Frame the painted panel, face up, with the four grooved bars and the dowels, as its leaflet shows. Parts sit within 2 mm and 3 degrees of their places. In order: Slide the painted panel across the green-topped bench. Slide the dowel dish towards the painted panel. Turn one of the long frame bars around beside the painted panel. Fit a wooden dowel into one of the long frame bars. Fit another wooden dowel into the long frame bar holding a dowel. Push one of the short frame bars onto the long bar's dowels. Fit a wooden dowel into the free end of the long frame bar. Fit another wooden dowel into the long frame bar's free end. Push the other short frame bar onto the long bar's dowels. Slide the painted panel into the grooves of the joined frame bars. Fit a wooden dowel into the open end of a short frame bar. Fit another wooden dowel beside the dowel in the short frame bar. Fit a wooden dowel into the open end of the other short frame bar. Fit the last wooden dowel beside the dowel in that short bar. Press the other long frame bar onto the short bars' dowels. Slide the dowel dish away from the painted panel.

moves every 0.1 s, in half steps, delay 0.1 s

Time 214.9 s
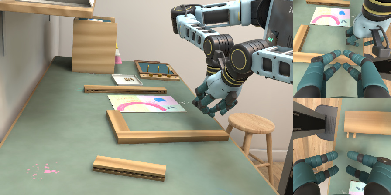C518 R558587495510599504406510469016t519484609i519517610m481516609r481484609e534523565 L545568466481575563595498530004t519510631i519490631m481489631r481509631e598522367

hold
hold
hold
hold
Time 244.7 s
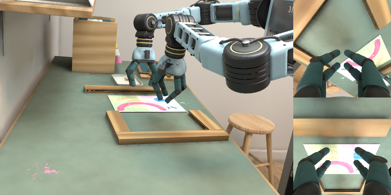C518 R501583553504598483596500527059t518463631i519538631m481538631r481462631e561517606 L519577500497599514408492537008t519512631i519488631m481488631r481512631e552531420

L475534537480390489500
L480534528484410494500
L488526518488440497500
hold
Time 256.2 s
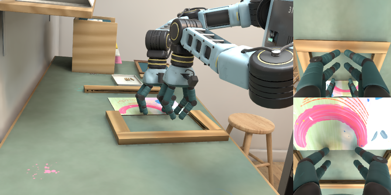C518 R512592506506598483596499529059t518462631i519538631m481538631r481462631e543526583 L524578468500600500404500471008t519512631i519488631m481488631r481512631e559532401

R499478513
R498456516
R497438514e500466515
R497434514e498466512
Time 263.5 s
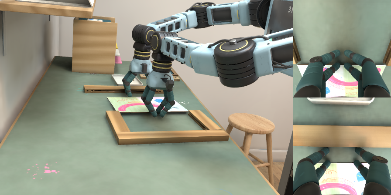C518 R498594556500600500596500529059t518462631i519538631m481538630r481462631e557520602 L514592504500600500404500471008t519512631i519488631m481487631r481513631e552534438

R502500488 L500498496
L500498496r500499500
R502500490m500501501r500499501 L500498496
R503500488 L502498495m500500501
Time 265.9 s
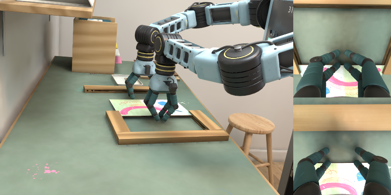C518 R501593548500600501596500527059t518462631i519538631m481538631r481462631e555520600 L516592496500600500404500473008t519512631i519488631m481488631r481512631e552536429

R519492433 L520498439
R520494430 L520498435
R522496430 L520498435
R519496433 L520498439
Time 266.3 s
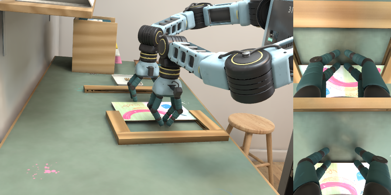C518 R504592538500600501596500527059t518462631i519538631m481539631r481462631e552521597 L519592486500600500404500473008t519512631i519488631m481488631r481512631e554537419

R516498450 L514498457
hold
Rr500499500
Rm500499500
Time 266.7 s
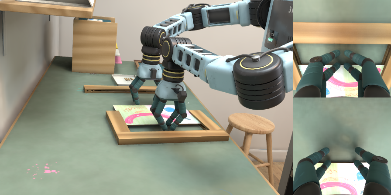C518 R506592531500600501596500527059t518462631i519538631m481539631r481462631e549522593 L520592479500600500404500473008t519512631i519488631m481488631r481512631e556537412

hold
hold
R503500497 L503500497
R502500499r500499499 L503496492
L505480491m500500499
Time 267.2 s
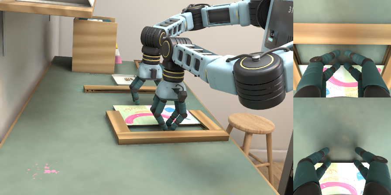C518 R506592531500600501596500527059t518462631i519538631m481539631r481462631e548522593 L521592479500600500404500473008t519512631i519488631m481488631r481512631e557537411

Rm500499500 L504462489m500499500
L508448477m500499500r500501500
R503500497 L512442462
R507500482 L517442447
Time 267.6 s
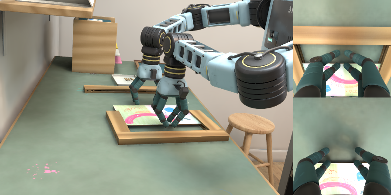C518 R506592531500600500596500527059t518462631i519538631m481538631r481461631e549522593 L521587478500600500404500473008t519512631i519488631m481488631r481512631e557535409

R513498464r500501501 L519446442
R516498450 L513460455
R518498445
R517500443
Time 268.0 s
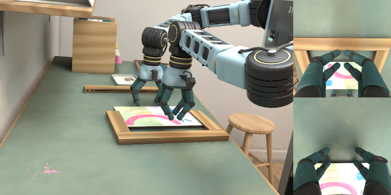C518 R507592527500600500596500527059t518462631i519538631m481538631r481462631e547523591 L523579470499600500404500473008t519512631i519488631m481488631r481512631e559532402

R516500445
R514500457
R511500469
R508500479
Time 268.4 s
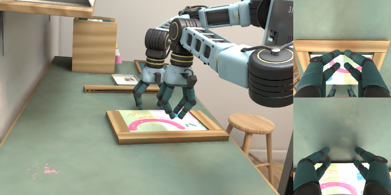C518 R509592519500600500596500527059t518462631i519538631m481538631r481462631e544524586 L523578469500600500404500473008t519512631i519488631m481488631r481512631e559531401

R506500484
R505500487
R506500489
R505500491
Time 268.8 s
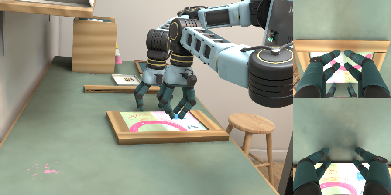C518 R510592516500600500596500527059t518462631i519538631m481538631r481462631e543525584 L523578469500600500404500473008t519512631i519488631m481488631r481512631e559531401

Rr500500499
hold
hold
hold
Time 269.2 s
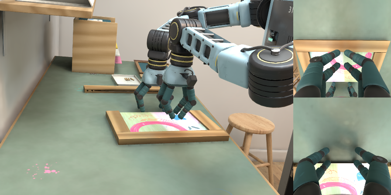C518 R511593515500600500596500527059t518462631i519538631m481538631r481462630e543525583 L523578468500600500404500473008t519512631i519488631m481488631r481512631e559531401

R500498504
R499496509
R497478512r500500501
R497456514
R497438514
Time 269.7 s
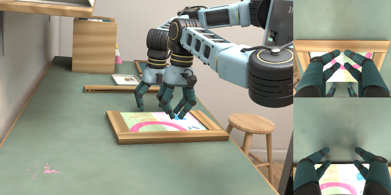C518 R510591516500600500596500527059t518462631i519538631m481538631r481462631e543525584 L523578468500600500404500473008t519512631i519488631m481488631r481512631e559531401

R499434513e503470516
R498450512e500474511
R501470506
hold
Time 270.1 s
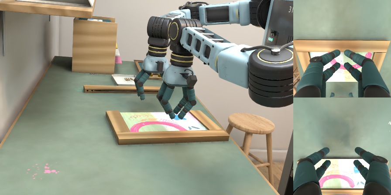C518 R510583518500600500596500527059t518462631i519538631m481538631r481462631e543521586 L523578468500600500404500473008t519512631i519488631m481488631r481512631e559531401

hold
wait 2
Rt500498500i500501500m500502500r500499500
Rt500491502i500508502m500509502r500492502
Rt500482502i500518502m500518502r500482502
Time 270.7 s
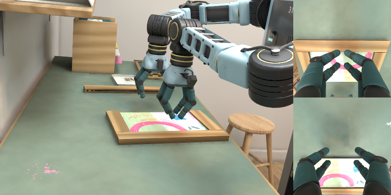C518 R510581518500600500596500527061t518461631i519539631m481539631r481461631e543520587 L523578468500600500404500473008t519512631i519488631m481488631r481512631e559531401

Rt500479501i500524500m500524500r500476500
Rt500481498i500520498m500520498r500480498
Rt500489498
Ri500506499
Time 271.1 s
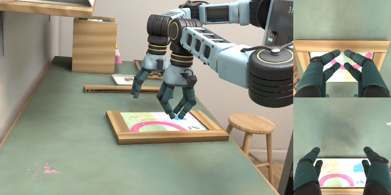C518 R510581518500600500596500527109t518437632i519562632m481562632r481438632e543520587 L523578468500600500404500473008t519512631i519488631m481488631r481512631e559531401

hold
hold
R492494532500490496500t500512500i500488500m500488500r500512500 L497488493508528503500t500498499i500504499m500504499r500496499
R482490569502480490500i500488500 L489478485518556506500t500490496i500515493m500515494r500485493
R470490613503470486500t500511500i500489500m500489500r500511500 L480474478527586512500t500496499i500507498m500506498r500493498
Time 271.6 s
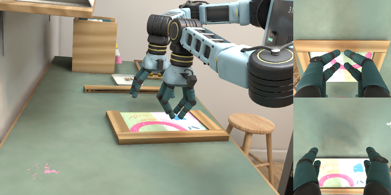C518 R509581519500600500596499528110t518437632i519564632m481563631r481437632e544519587 L523578468500600501403500475007t519512631i519489631m481488631r481512631e559531401

R462494640504464483500t500510499i500490499m500489499r500510499 L473480472532604519500t500490495i500516492m500515492r500484492
R459500659503464481500t500511498i500490500m500489499r500510499 L469490468533614525500t500501501i500499501m500500501r500500501
R457504669503464481500t500511492i500489495m500489493r500511494 L463496464533618532500i500500501m500501500
R454508672501466482500t500515485i500489488m500486486r500512487 L459502459533620540500i500499500m500501500
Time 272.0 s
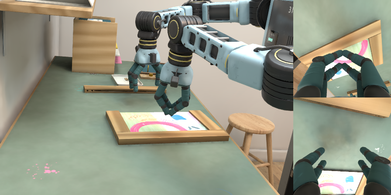C518 R504580539509600502589491544079t518453631i519549631m481548631r481452631e549517595 L519575465497598517403492525000t519507629i519495629m481494629r481506629e564530392

R455510674502466484500t500515484i500483483m500484483r500516483 L453506457530618546500t500502501i500496501m500497501r500503501
R454514672502466484500t500512487i500486485m500487486r500514485 L452512453529616553500t500501501i500496501
R456518671502466484500t500509491i500489488m500490489r500510489 L450516454530612559500
R459522659499468483500t500508495i500492492m500492493r500509493 L450520454528610566500i500498501
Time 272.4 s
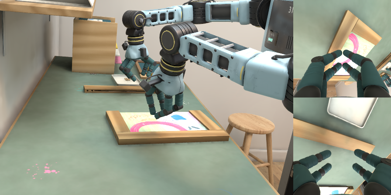C518 R498582562517599504580484558048t519470615i519534619m481532617r481467618e554517600 L513575460494593535434470569001t519510631i519492630m481492630r481508630e571530385

R465522641499468483500t500510498i500492495m500492496r500508496 L448522455528606571500
R470524617500470485500t500505500i500491498m500491499r500510498 L449526457524602577500
R476524595501472487500t500505500i500495499m500495500r500506499 L450528458524598581500
R482528571500478489500i500495500m500495500r500505500 L454530463523594588500
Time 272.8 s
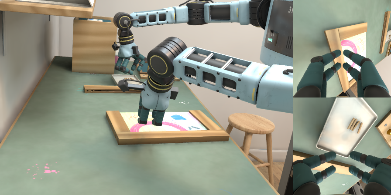C518 R490585589526596507565477572023t518482609i519522609m481521609r481479609e551518597 L504578453490582557505444582004t519510631i519490631m481490631r481509631e576534383

R489528550501484493500t500502499i500497499m500498499r500502499 L458532468522590593500
R496522530t500505497i500492496m500493496r500507496 L460532473522586597500
Rt500500501i500498500m500499500r500501500 L467534479520578598500
Rt500499501i500500501r500499501 L471538488517564586500
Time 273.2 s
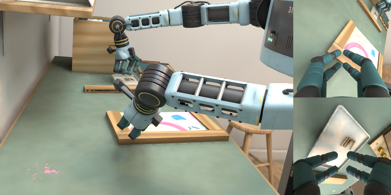C518 R488590599530595509556475579014t518485608i519516608m481516608r481485608e546520591 L496583448486568572567452557004t519510631i519490631m481490631r481510631e577540385

L477538497513548571500
R502498499500500500500 L485530504507528547500
L491520510504514524500
L498512510
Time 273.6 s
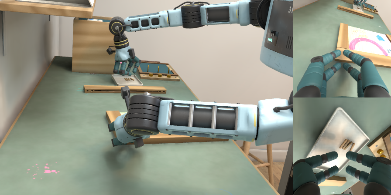C518 R488590600530595510556474579015t518484609i519516609m481516609r481484609e546520590 L492588447485555582594482530004t519510631i519490631m481490631r481510631e575545391

L501510506
hold
hold
hold
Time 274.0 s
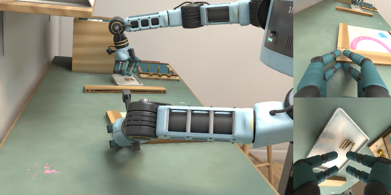C518 R488590600530595510556474579015t518484609i519516609m481516609r481484609e546520590 L491590448484554583595486527004t519510631i519490631m481490631r481510631e575547393

hold
Lr500501501
Lm500499501
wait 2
R497504497497526503500
R492508497495552509500
R489514496492574512500
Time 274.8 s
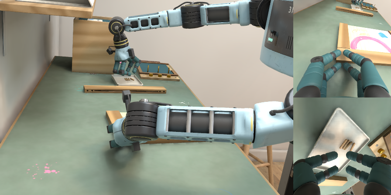C518 R487591599530595507560475576015t518484609i519516609m481516609r481484609e546520590 L491590448484554583595486528004t519510631i519490631m481490631r481510631e575547393

R489516496490582513500
R492518497490582513500
R492520497492574512500 Lm500498501
R494520496495552509500
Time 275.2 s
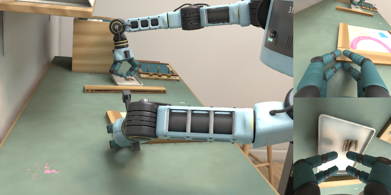C518 R485594598523597491588483545015t518484609i519516609m481516609r481484609e546522589 L491590448484554583595486528004t519510631i519490631m481491631r481510632e575547393

R494518496
R496514495
R497510497 Lm500498501
R499506498
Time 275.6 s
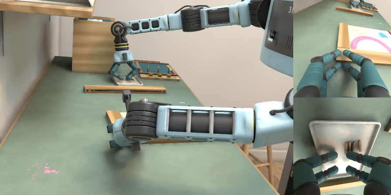C518 R484596598519597486595486529015t518484609i519516609m481516609r481484609e546524589 L491590448484554583595486528004t519510631i519490631m481490631r481510632e575547393

hold
hold
Rt500499501
Lm500497501
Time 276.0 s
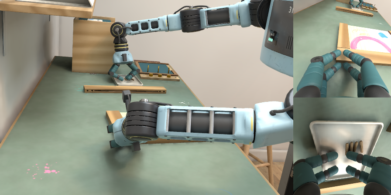C518 R483597598519597486595486529014t518485608i519516609m481516609r481484609e545524588 L491590448484554583595486528004t519510631i519490631m481490631r481510632e575547393

hold
hold
Rt500504501i500495500m500495500r500505500
hold
Rt500504500i500495500r500505500
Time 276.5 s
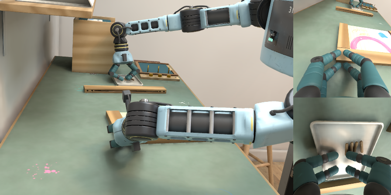C518 R483597598519597486595486529013t518485609i519515609m481515609r481485609e545524588 L491590448484554583595486528004t519510631i519490631m481490631r481510632e575547393

Rt500505500i500495500m500495500r500505500
Rt500505500i500495500m500495500r500505500
Rt500505500i500495500m500495500r500505500
Rt500504500i500495500m500495500r500505500
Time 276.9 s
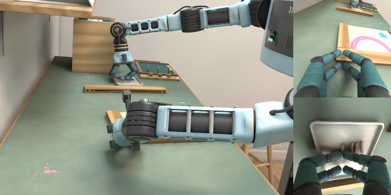C518 R483597598519597486595486529000t518493609i519508609m481508609r481492609e545524588 L491590448484554583595486528004t519510631i519490631m481490631r481510632e575547393

Rt500502498i500497497m500497497r500503497
Rt500501498m500498497
Rt500503498i500495497m500496497r500504497
Ri500494497m500495497r500505497 Lm500496501
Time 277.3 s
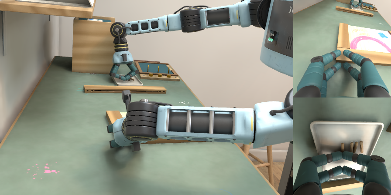C518 R483597598519597486595486529000t518494608i519507608m481506608r481494608e545524588 L491590448484554583595486528004t519510631i519490631m481490631r481510632e575547393

Rt500504498
Ri500493496m500494497r500506497
Rt500505497i500493495m500494496r500506496 L502502499
R503494497i500492495m500493496r500507496
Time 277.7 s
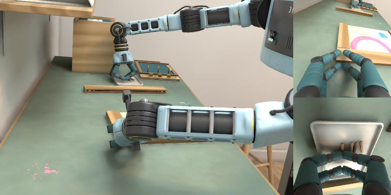C518 R483597598519597486595486529000t518494609i519507609m481506608r481494608e545524588 L491590448484554583595486528004t519510631i519490631m481490631r481510632e575547393

R503488497i500491494m500493495r500507495
R504478498t500506496i500491493m500492494r500508494
R503468497500498500500t500505496i500492493m500494495r500507495 Lr500500499
R501458482498480505500t500504497i500493494m500495496r500505496
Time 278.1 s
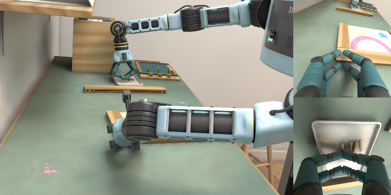C518 R483595598519597486595486529000t519494609i519507609m481505608r481494608e546524589 L491590448484554583595486527004t519510631i519490631m481490631r481510632e575547393

R498452466497456512500
R494454446493426520500i500493495
R494462431493404525500i500492494m500494496r500506496e522478532 Lm500496502
R492472414495390524500t500505496i500491493m500493495r500507495e512482517
